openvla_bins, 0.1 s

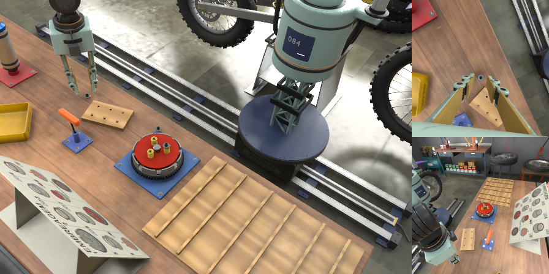R -415 -174 1328, -5 66 75, 96 -19 23, 40. Base. Camera 960, 6 -66 -75

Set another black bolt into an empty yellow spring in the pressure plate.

128 128 128 128 128 128 58 128 128 128
